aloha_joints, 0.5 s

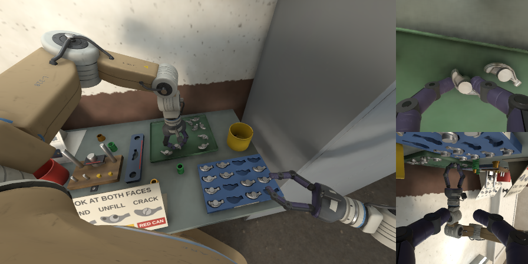R joints 77 58 -118 113 11 27 -31, 340 -92 948, 8 98 -17, -100 9 0, 28, tips 0 -23 146, 0 22 147. L joints 102 34 -117 97 -68 6 112, 407 277 846, 0 0 -100, -76 65 0, 18, tips 0 18 146, 0 -16 146. Torso joints 479. Base. Head 25 47. Camera 96 33 1348, 62 29 -73, 42 -91 0
[1.774, 0.586, -2.041, 1.694, -1.183, 0.100, 1.951, 0.14, 0.000, 0.018, 0.146, 0.000, -0.016, 0.146, 1.348, 1.005, -2.067, 1.970, 0.194, 0.475, -0.546, 0.22, 0.000, -0.023, 0.146, 0.000, 0.022, 0.147, 0.479, 0.000, 0.000, 0.000, 0.431, 0.820]

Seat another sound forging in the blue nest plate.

[1.872, 0.659, -1.962, 1.813, -1.178, 0.215, 1.708, 0.02, 0.000, 0.008, 0.142, 0.000, -0.001, 0.140, 1.348, 1.005, -2.067, 1.971, 0.194, 0.475, -0.546, 0.22, 0.000, -0.022, 0.146, 0.000, 0.021, 0.147, 0.479, 0.000, 0.000, 0.000, 0.428, 0.819]
